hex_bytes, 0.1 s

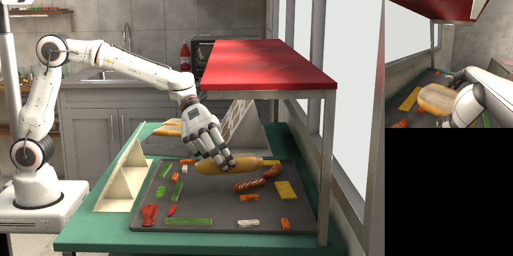R 91 446 1248, 50 85 -17, -11 -14 -98, 84, tips 21 12 177, 34 118 178, 9 117 178, -15 61 79, -31 60 72. Base. Camera 540, -1 27 96, 100 2 0

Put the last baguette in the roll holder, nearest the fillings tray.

7986FC7987F27E98187CA800800800800800800800800800800800800800800800800800800
